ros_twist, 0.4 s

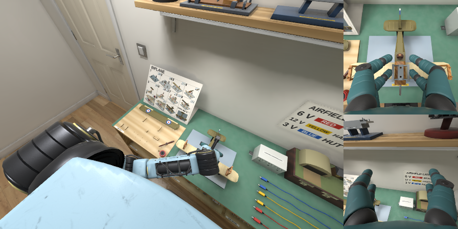R 444 -307 588, 94 18 -29, 17 -98 -5, 112, tips 19 -66 131, 19 66 131, -19 66 131, -19 -66 131. L 404 2 144, 58 -2 -82, -3 -100 1, 33, tips 19 25 131, 19 -25 131, -19 -26 131, -19 26 131. Base. Head 33 52. Camera 115 39 729, 52 34 -79, 54 -84 0

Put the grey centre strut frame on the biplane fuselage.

right_twist: {linear: {x: 0.000, y: 0.000, z: 0.000}, angular: {x: 0.00, y: 0.00, z: 0.00}}
right_gripper: {position: 0.112}
right_thumb: {thumb_x: 0.000, thumb_y: 0.000, thumb_z: 0.000}
right_index: {index_x: 0.000, index_y: 0.000, index_z: 0.000}
right_middle: {middle_x: 0.000, middle_y: 0.000, middle_z: 0.000}
right_ring: {ring_x: 0.000, ring_y: 0.000, ring_z: 0.000}
left_twist: {linear: {x: -0.001, y: -0.003, z: -0.005}, angular: {x: 0.00, y: 0.00, z: 0.00}}
left_gripper: {position: 0.034}
left_thumb: {thumb_x: 0.000, thumb_y: 0.000, thumb_z: 0.000}
left_index: {index_x: 0.000, index_y: 0.000, index_z: 0.000}
left_middle: {middle_x: 0.000, middle_y: 0.000, middle_z: 0.000}
left_ring: {ring_x: 0.000, ring_y: -0.003, ring_z: -0.003}
cmd_vel: {linear: {x: 0.000, y: 0.000}, angular: {z: 0.000}}
head: {pan: 0.00, tilt: 0.00}
